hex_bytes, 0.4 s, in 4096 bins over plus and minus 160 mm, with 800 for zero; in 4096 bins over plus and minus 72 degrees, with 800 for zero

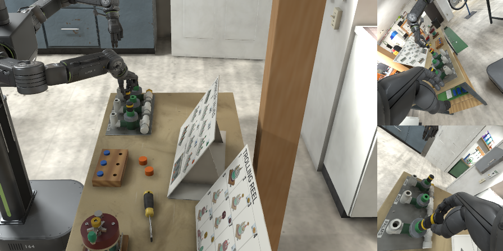R -244 813 1429, -1 100 0, 43 1 90, 21, tips 12 22 104, 20 56 105, 6 55 105, -8 36 47, -19 35 43. L -357 792 1859, 1 100 0, -29 0 96, 31, tips 13 -17 105, 20 -61 105, 6 -61 105, -9 -34 55, -18 -32 50. Base. Camera 995, 0 56 83, 100 -1 0

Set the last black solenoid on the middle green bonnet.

991BA49628067FA7C9EDA8008008008008008008008008008008008008008008007FE8098028008008009C2800800800800800800800800800800800800800800800800800800
